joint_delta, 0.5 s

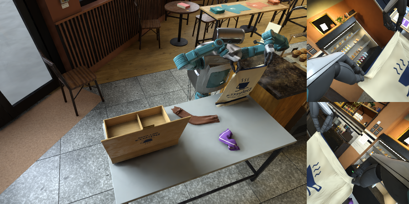R joints 146 49 -75 135 86 -78 73, 400 -89 404, 38 18 -91, 82 38 42, 0, tips 13 37 125, 23 49 125, 5 54 126. L joints 136 67 -63 137 93 -79 55, 401 176 404, 38 -18 -91, -82 38 -42, 0, tips 14 -38 125, 23 -48 125, 5 -50 126. Torso joints 197. Base. Camera 1227 -977 1162, -67 22 -70, 33 95 -2

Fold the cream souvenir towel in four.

R422499445481406543470500t504526490i496487494m499490496 L422497444481409557469501t503477491i496514494m500507496 B500500500
